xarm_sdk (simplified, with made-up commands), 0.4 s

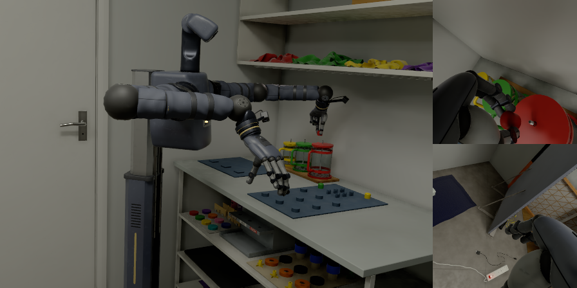R 399 -441 240, 0 0 -100, 87 -50 0, 96, tips 15 -12 123, 21 106 124, 4 106 125, -13 107 122, -28 104 102. L 549 644 240, 0 0 -100, 17 -99 0, 19, tips 15 -27 124, 24 -60 126, 6 -61 125, -10 -43 56, -22 -42 51. Base. Camera 496 -1617 565, -20 96 -19, 98 21 5
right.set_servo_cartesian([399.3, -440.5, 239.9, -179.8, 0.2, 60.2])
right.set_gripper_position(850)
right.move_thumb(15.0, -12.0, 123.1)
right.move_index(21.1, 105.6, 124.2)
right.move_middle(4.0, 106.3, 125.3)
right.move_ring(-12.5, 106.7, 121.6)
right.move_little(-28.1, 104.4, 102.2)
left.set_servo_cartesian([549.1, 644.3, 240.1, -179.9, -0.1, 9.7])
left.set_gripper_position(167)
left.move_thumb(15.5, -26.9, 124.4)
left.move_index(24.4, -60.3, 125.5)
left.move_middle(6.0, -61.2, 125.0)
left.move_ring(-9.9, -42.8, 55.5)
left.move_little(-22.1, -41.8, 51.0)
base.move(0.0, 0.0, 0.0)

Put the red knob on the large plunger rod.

right.set_servo_cartesian([399.4, -440.5, 239.8, -179.8, 0.1, 60.2])
left.set_servo_cartesian([566.8, 642.4, 223.9, -180.1, -1.0, 9.8])
left.set_gripper_position(32)
left.move_thumb(16.4, -37.7, 122.3)
left.move_index(23.4, -55.5, 124.0)
left.move_middle(5.9, -57.3, 123.4)
left.move_ring(-10.0, -43.0, 55.2)
left.move_little(-21.8, -41.9, 51.2)
